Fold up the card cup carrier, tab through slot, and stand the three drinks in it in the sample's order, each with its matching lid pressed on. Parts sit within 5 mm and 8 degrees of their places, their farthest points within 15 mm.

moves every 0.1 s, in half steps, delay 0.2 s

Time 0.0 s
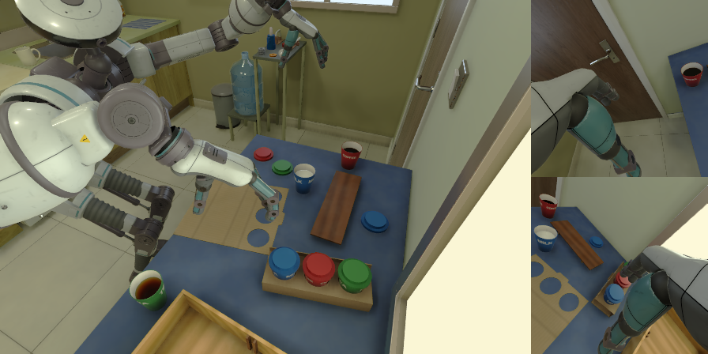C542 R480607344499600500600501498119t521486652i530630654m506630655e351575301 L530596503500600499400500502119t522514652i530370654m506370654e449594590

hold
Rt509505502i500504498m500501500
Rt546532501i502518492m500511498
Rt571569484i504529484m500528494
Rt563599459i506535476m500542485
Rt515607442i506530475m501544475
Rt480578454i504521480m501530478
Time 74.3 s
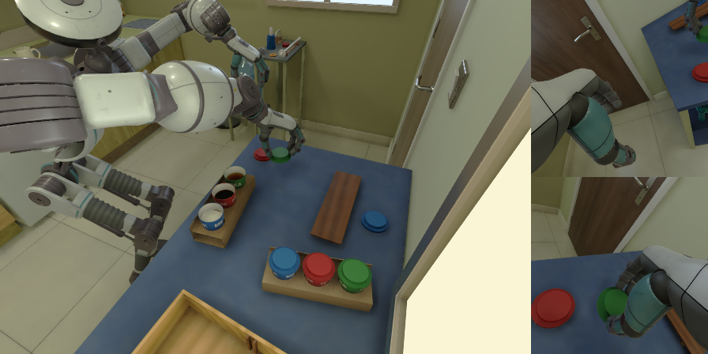C542 R505636432501600501596499527053t522521653i530594654m506595655e413545334 L480620524500600500402500517080t521493653i530392655m506392654e401582630

R422464432499512503500
R422472432499512503500
R425478436499512503500e416534441
R434482445501512502500
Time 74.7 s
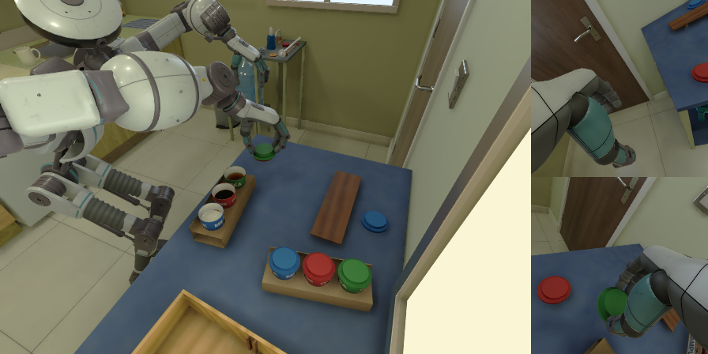C542 R490626420501600500598498519053t522521653i530594654m506595655e394547322 L480620524500600499402500517080t521493653i530392655m506392654e401583630

R448488456499510503500
R471494474
hold
hold
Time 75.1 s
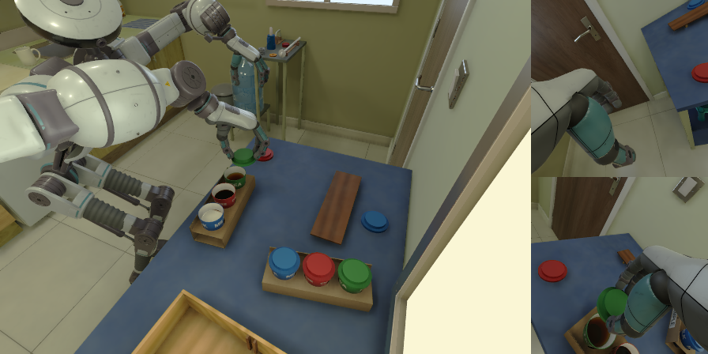C542 R477623409501600501599498511053t522521653i530594654m506595655e382553313 L480620524500600500402500517080t521493653i530392655m506392654e401582630

hold
R500500500
hold
hold
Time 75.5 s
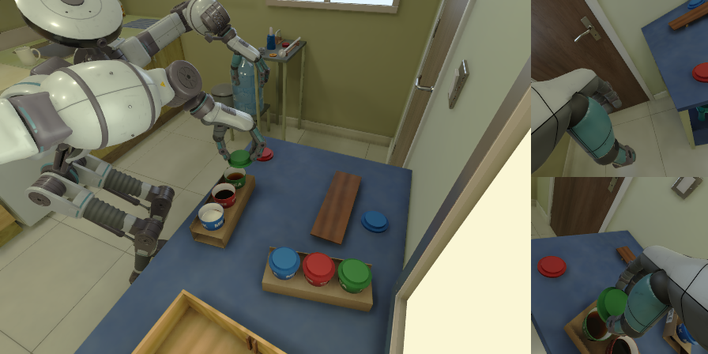C542 R477623409501600500599499511053t522521653i530594654m506595655e382553313 L480620524500600500401500517080t521493653i530392655m506392654e401582630

R500500500
hold
hold
R489514497
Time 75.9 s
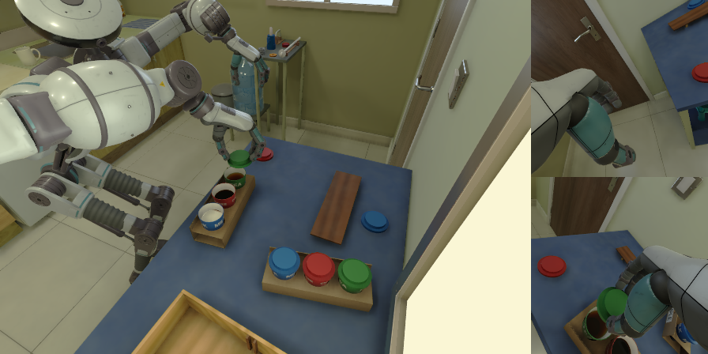C542 R477623409501600500599499511053t522521653i530594654m506595655e382553313 L480620524500600500402500517080t521493653i530392655m506392654e401582630

R477532495502500499500
R473544494
R477546495
R487540498
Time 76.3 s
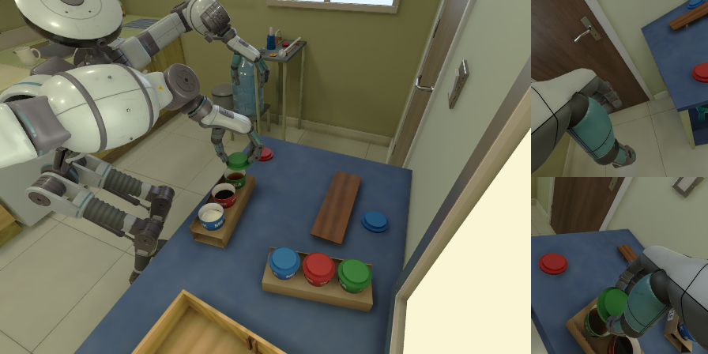C542 R474627408501600501599499511053t522521653i530594654m506595655e380557311 L480620524500600500402500517080t521493653i530392655m506392654e401582630

R496534501
R501528502
R500524500
R499524498
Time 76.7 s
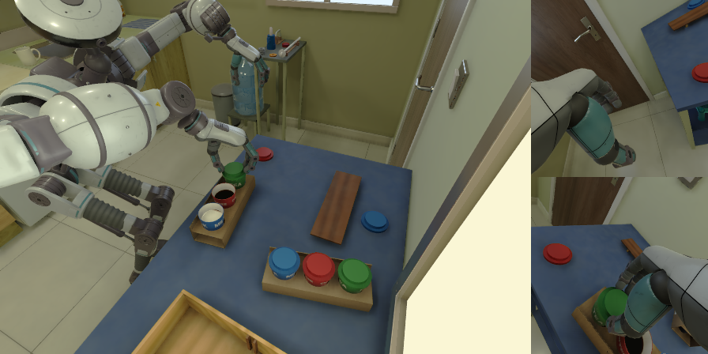C542 R472635408501600501599499511053t522521653i530594654m506595655e381560310 L480620524500600500401500517080t521493653i530392655m506392654e401582630

R499532498501500502500
R499540498
R499548498
R499550498
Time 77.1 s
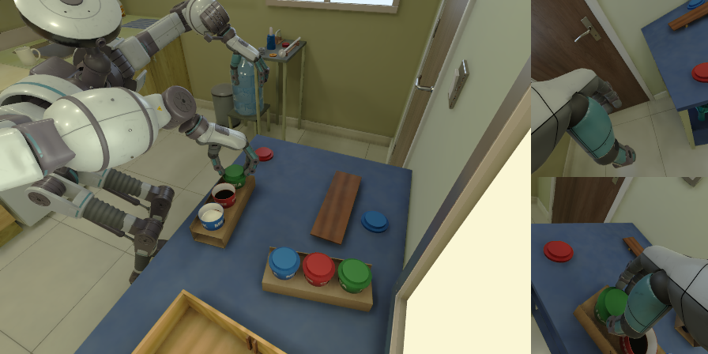C542 R472636408501600501599499511053t521521653i530594654m505595654e381560310 L479620524500600500402500517080t521493653i530392655m506392654e401582630

hold
hold
R501530496e503518495
R499510496
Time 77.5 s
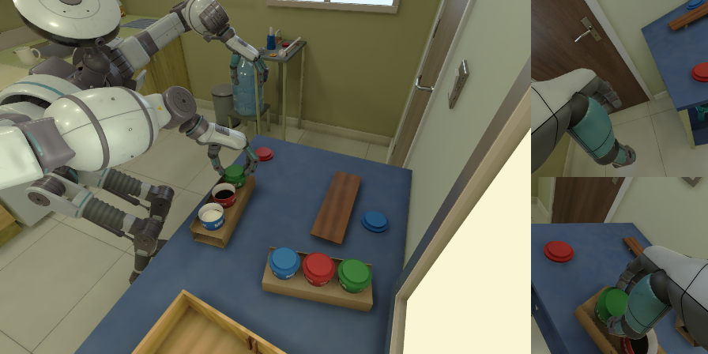C542 R472636408501600501599499511053t520521652i530594654m505595654e382559311 L479620524500600500402500517080t521493653i530392655m506392654e401582630

R501496497
R499484498
R498484501
R498488501
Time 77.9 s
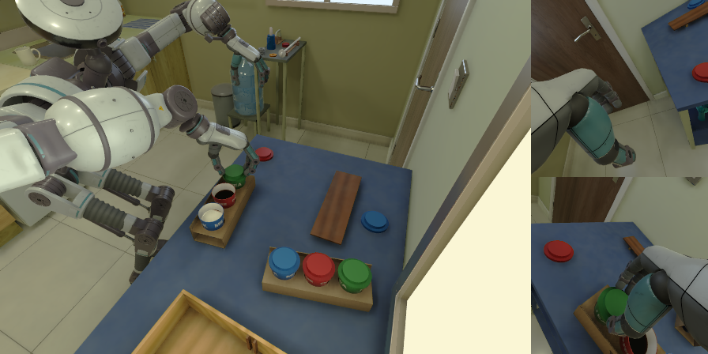C542 R472636408500600501599500511053t521521653i530594654m506595655e381560310 L480620524500600500401500517080t521493653i530392655m506392654e401583630

hold
hold
hold
R500500500
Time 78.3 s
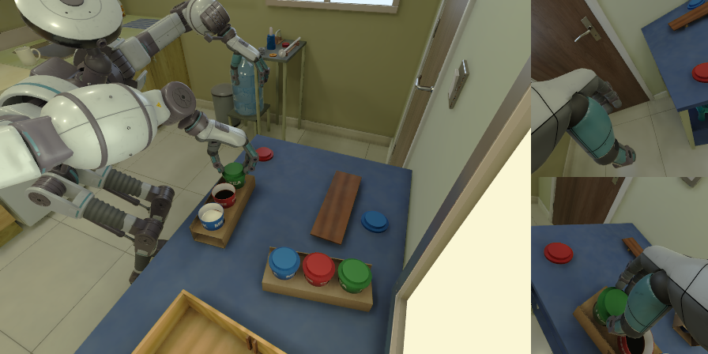C542 R471634408500600501599500511053t521521653i530594654m506595655e380560310 L480620524500600500401500517080t521493653i530392655m506392654e401583630

hold
R501500502
hold
hold
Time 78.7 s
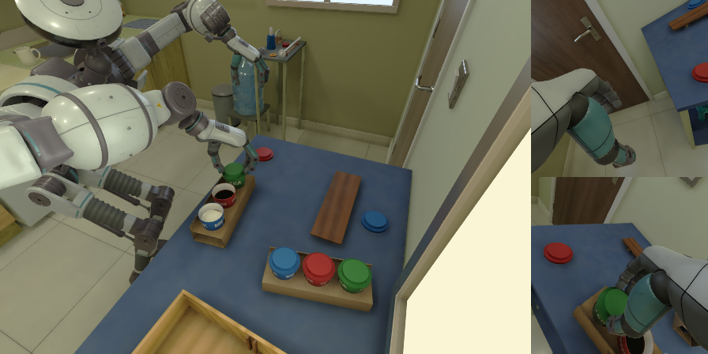C542 R471634408500600501599500511053t521521653i530594654m506595655e380559310 L480620524500600500402500517080t521493653i530392655m506392654e401583630

hold
R499504498
R499508498
R500512500
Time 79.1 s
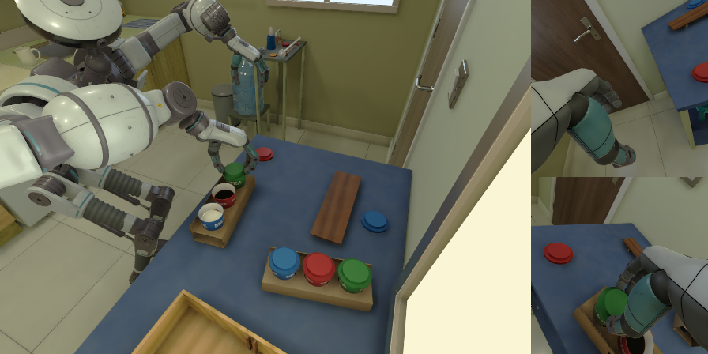C542 R472634408500600501599500511053t521521653i530594654m506595655e380559310 L480620524500600500402500517080t521493653i530392655m506392654e401583630

R500510500t499504499m500497499
R500506500
hold
hold
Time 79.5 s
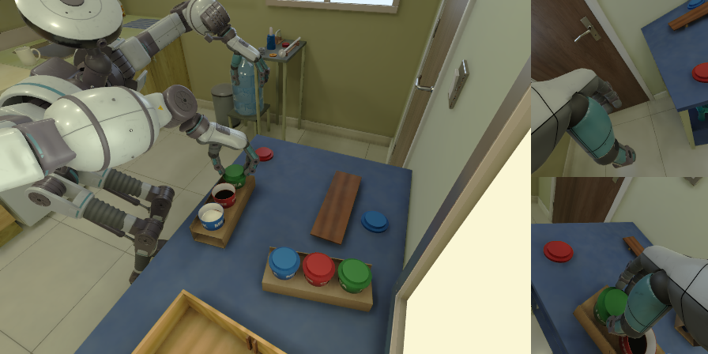C542 R472636408500600501599500511053t521521653i530594654m506595655e381560310 L480620524500600500401500517080t521493653i530392655m506392654e401583630

R500502500t500502500i500499500m500498500
Rt501500500i500499500m500499500
Rt500499500i500501500m500501500
Rt500499500
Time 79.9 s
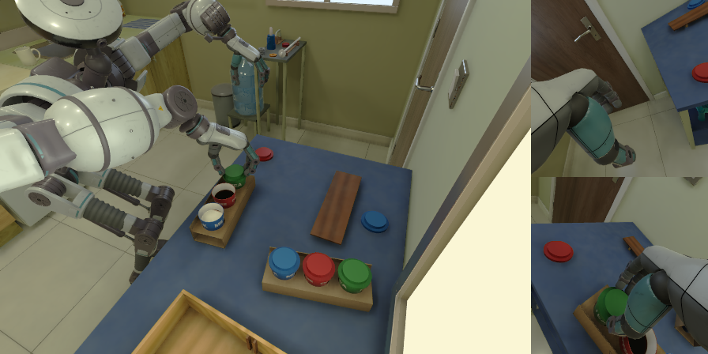C542 R472636408500600501599500511053t521521653i530594654m506595655e381560310 L480620524500600500402500517080t521493653i530392655m506392654e401583630

Rt500498500i500502500m500502500
Ri500502500m500502500
Rt500494500i500506500m500506500
Rt500491500i500509500m500506500
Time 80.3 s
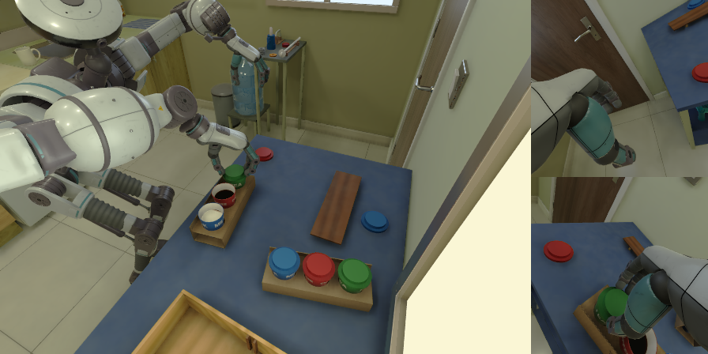C542 R472636408500600501599500511055t521520653i530595654m506597655e381560310 L480620524500600500402500517080t521493653i530392655m506392654e401583630

Rt500491501
Rt500496501i500503501
Rt500500501
Rt500502500i500499500
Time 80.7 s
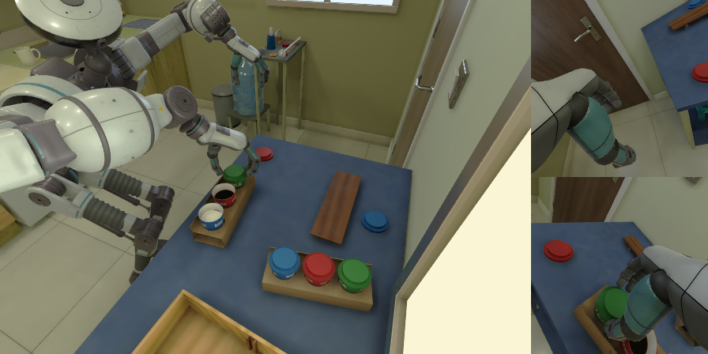C542 R472636408500600501599500511071t521511653i530603654m505603655e381560310 L480620524500600500402500517080t521493653i530392655m506392654e401583630

R500498500
R500496500
R501490502
R501480504
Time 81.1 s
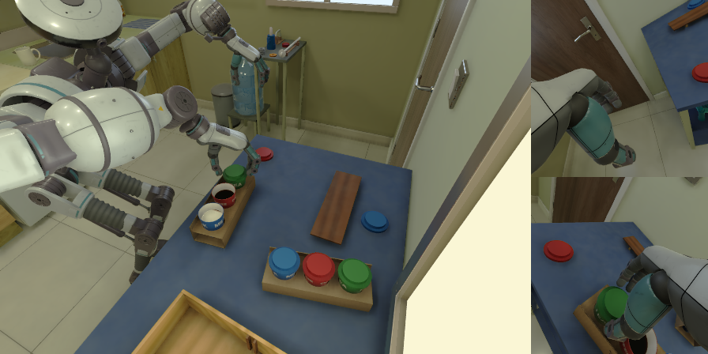C542 R472636408500600501599500511069t521513653i530603654m505603655e381560310 L480620524500600500402500517080t521493653i530392655m506392654e401583630

R507470515500496500500
R514464531500494500500
R523470553500490500500
R532482576499486498500e564446551
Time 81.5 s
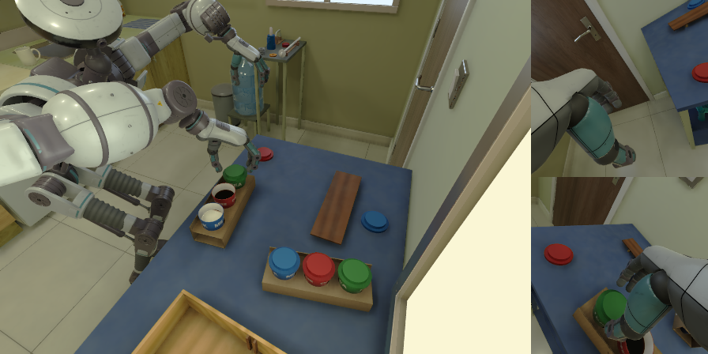C542 R472631410500600501599500513069t521513653i530603654m505603655e382556313 L480620524500600500402500517080t521493653i530392655m506392654e401583630

R540496592499482498500e581448563
R544502599500480500500e589454570
R543506604500480500500
R543508602502480499500
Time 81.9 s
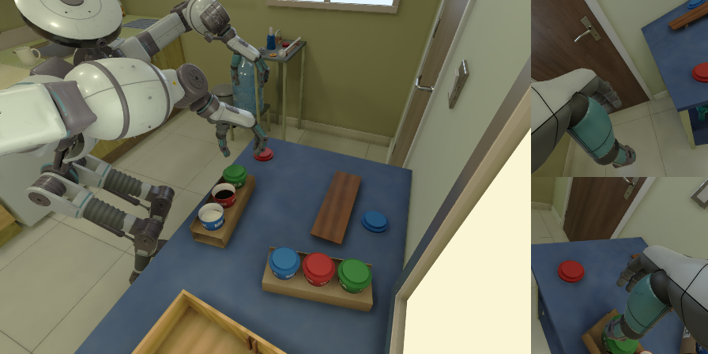C542 R479628426501600500597499523069t521513653i530603654m505603655e398544325 L480620524500600500401500517080t521493653i530392655m506392654e401582630

R541518596502482499500
R538530589501484497500e583514558
R531546572501486497500e579544536
R523562547502490499500e567560519
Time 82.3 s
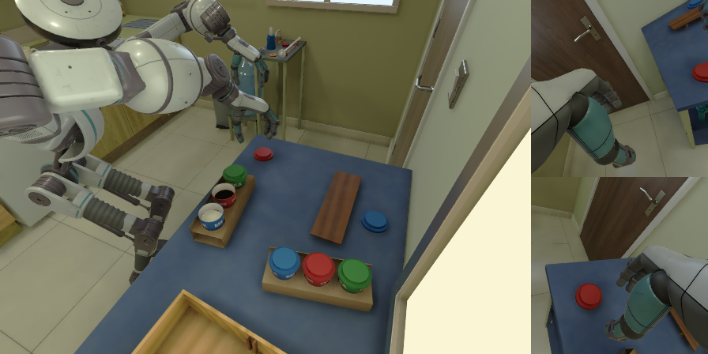C542 R488631446500600500593500536069t521513653i530603654m505603655e416540341 L480620524500600500401500517080t521493653i530392655m506392654e401582630

R514564525502494499500e549564503
R506558511e536562493
R501540504
R500518500
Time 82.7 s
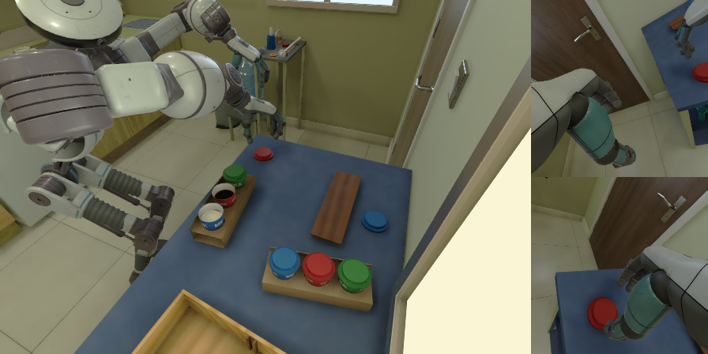C542 R492643456500600500591500542069t521513653i530603654m505603655e427552343 L480620524500600500402500517080t521493653i530392655m506392654e401582630

hold
hold
hold
R501514497t500503500i500497500m500498500
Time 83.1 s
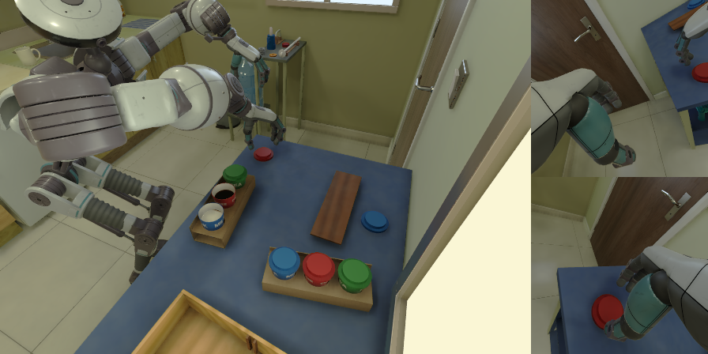C542 R492646456501600500591499542069t521513653i530603654m505603655e428554343 L480620524500600500402500517080t521493653i530392655m506392654e401582630

R501528497
R501536497t500501500i500498500
R499532498t500501500i500499500
R500528500m500499500
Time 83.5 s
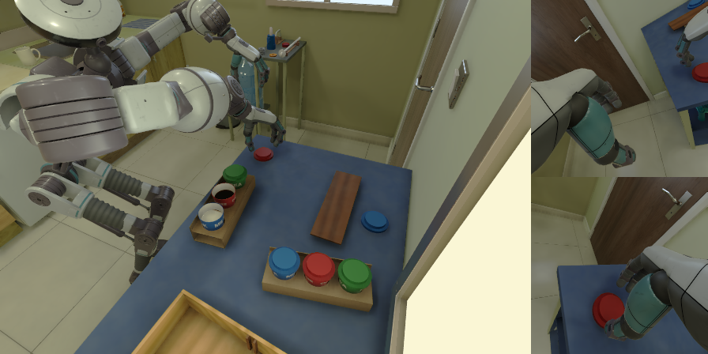C542 R492650455501600500591499542065t521515653i530600654m505601655e429556343 L480620524500600500401500517080t521493653i530392655m506392654e401582630

R498522501
R500512500
hold
hold
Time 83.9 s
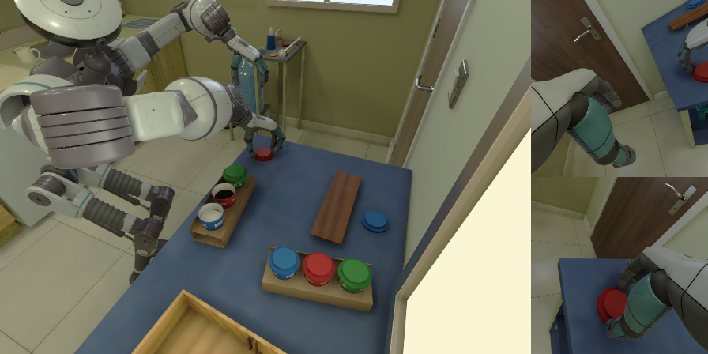C542 R492655455501600500591499542064t521515653i530600654m506600655e431558343 L480620524500600500401500517080t521493653i530392655m506392654e401582630

hold
Rt500503500i500497500m500496500
Rt500505500i500495500m500495500
Rm500495500
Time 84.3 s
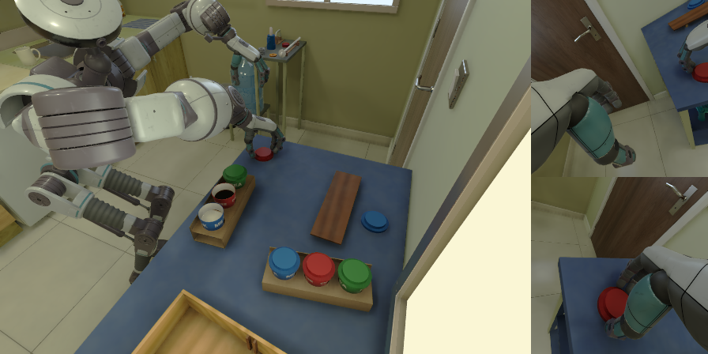C542 R492655455501600500591499542064t521516653i530600654m506600655e431558343 L480620524500600500402500517080t521493653i530392655m506392654e401582630

Rt500499500i500495500m500499500
Ri500495500
hold
Ri500495500
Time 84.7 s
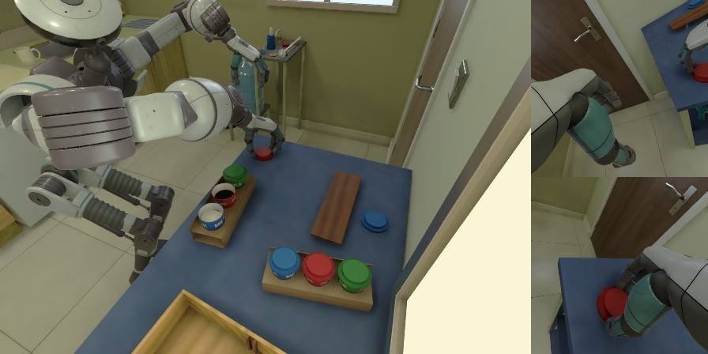C542 R492655455501600500591499542057t521518653i530595654m506596655e431558343 L480620524500600500402500517080t521493653i530392655m506392654e401582630

hold
Rt500503500i500500501m500499500
Rt501507500i500499500m500498500
Rm500498499
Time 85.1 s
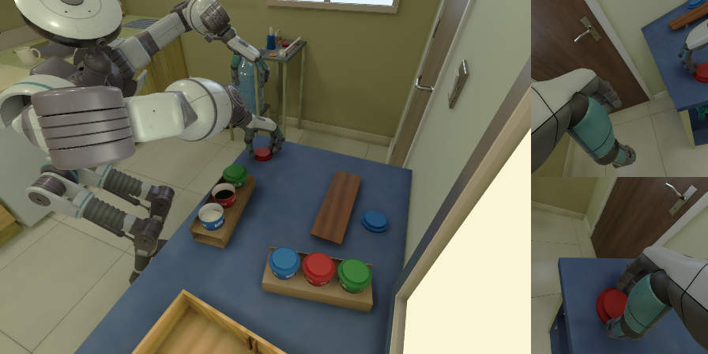C542 R492655455501600500591499542058t521515653i530591655m505596655e431558343 L480620524500600500402500517080t521493653i530392655m506392654e401582630

Rt500507499i500497499m500497499
Ri500496499
Rm500498500
hold
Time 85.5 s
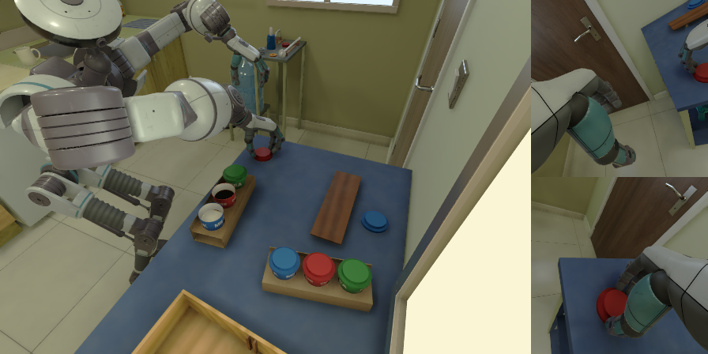C542 R492655455501600500591499542053t521519653i530591655m506594654e431558343 L480620524500600500402500517080t521493653i530392655m506392654e401582630

R500496500t501505500
R500484500
R499462498
R499438496e476474491
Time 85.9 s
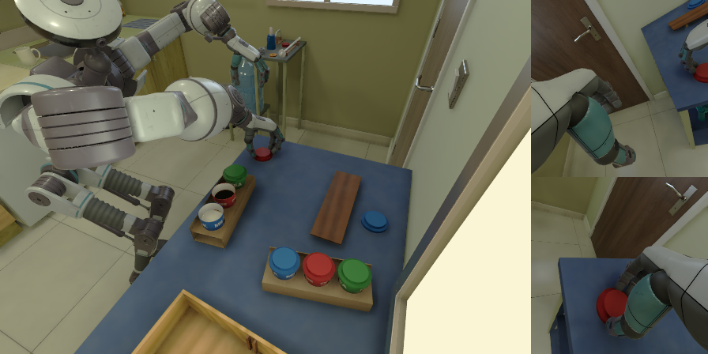C542 R492654455501600500591499542053t521519653i530591654m505593654e430557343 L480620524500600500402500517080t521493653i530392655m506392654e401582630

R495422485500502500500e465470482
R490414469500506500500e451468471
R484420449500508500500
R477434428500510500500
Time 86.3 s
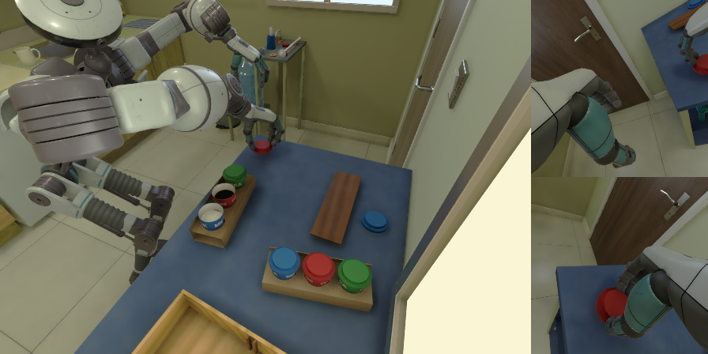C542 R492641453501600500591499541053t521519653i530591654m505593654e423551339 L480620524500600500401500517080t521493653i530392655m506392654e401582630

R473450408500514500500
R467466397501516502500e414522428
R466478391499516503500e411534425
R465484389498516501500e408542428
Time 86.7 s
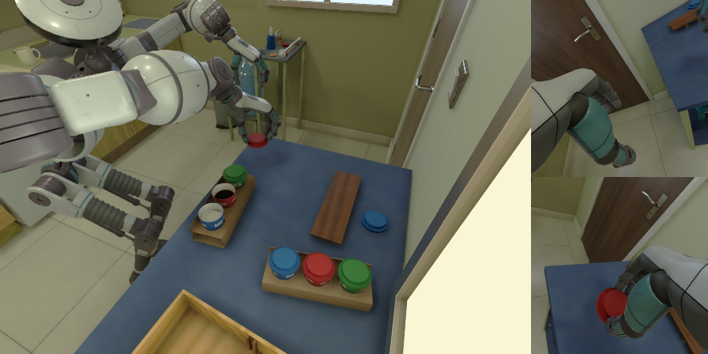C542 R487629437501600501594498533053t521519653i530591654m505593654e406551326 L480620524500600499402500517080t521493653i530392655m506392654e401583630

R467486389498518501500e407550433
R465488389498518501500
R466488391498516501500
R466490393498516501500
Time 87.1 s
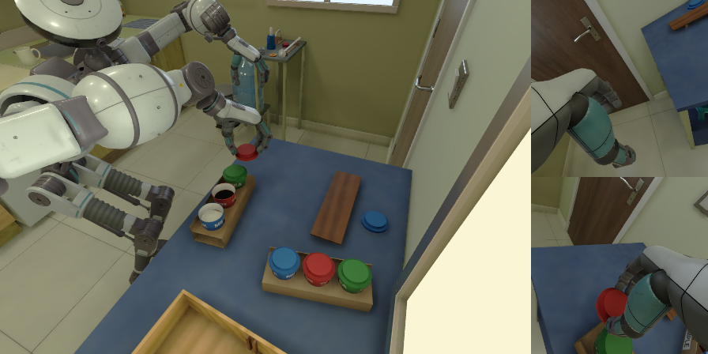C542 R480625415501600501598499522053t521519653i530591654m505593654e386562311 L480620524500600499402500517080t521493653i530392655m506392654e401583630

R472490404499516503500
R477492419499512503500
R485496446498508501500
R492500475498504501500
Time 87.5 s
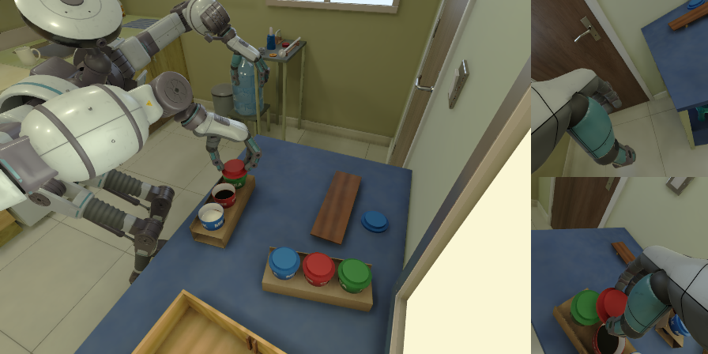C542 R473623395501600501599499511053t521519653i530591654m505593654e369576303 L480620524500600500402500517080t521493653i530392655m506392654e401582630

R498500494
hold
hold
R489516499
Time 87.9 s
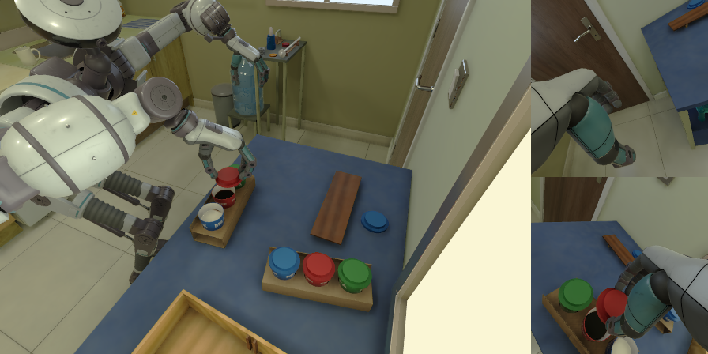C542 R471623390501600500600499509053t521519653i530591654m505593654e367578302 L480620524500600500401500517080t521493653i530392655m506392654e401582630

R479532498
R474546498502500499500
R478546496
R487542498
